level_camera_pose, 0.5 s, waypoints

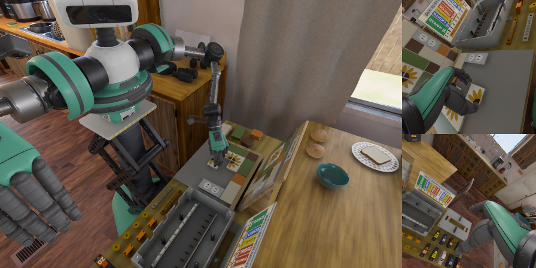R -218 265 164, 0 100 -1, 85 0 -53, 96, tips 15 -12 123, 21 106 124, 4 106 125, -13 107 122, -28 104 102. L 73 703 638, 0 100 1, -29 -1 96, 56, tips 15 -11 124, 23 -82 125, 6 -82 125, -10 -40 66, -22 -39 60. Base. Camera 1556, 1 66 75, 100 -2 0
R445566291500600499585500447096t500500500i500500500m500500500r500500500l500500500 L518676409500600501471499596056t500500500i500500500m500500500r500500500l500500500 B500500500

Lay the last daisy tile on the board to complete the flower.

L519676409501600501420500559056
